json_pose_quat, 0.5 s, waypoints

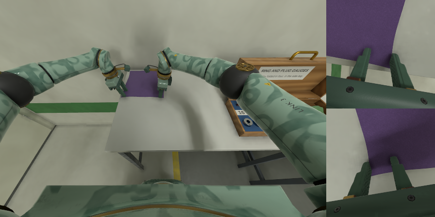R 589 16 19, 0 14 -99, 100 -2 -1, 35. L 595 225 20, -1 -22 -98, -100 3 0, 35. Base. Head 0 54. Camera 149 0 479, 58 0 -81, 0 -100 0
{"right": {"position": [0.589, 0.016, 0.019], "rotation": [0.052, -0.713, -0.697, -0.050], "gripper": 0.035}, "left": {"position": [0.595, 0.225, 0.020], "rotation": [0.080, 0.694, -0.712, 0.075], "gripper": 0.035}, "base": [0.000, 0.000, 0.000], "head": [0.001, 0.949]}

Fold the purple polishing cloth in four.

{"right": {"position": [0.589, 0.016, 0.014], "rotation": [0.057, -0.714, -0.696, -0.048]}, "left": {"position": [0.595, 0.224, 0.014], "rotation": [0.082, 0.691, -0.714, 0.076]}, "head": [0.002, 0.949]}
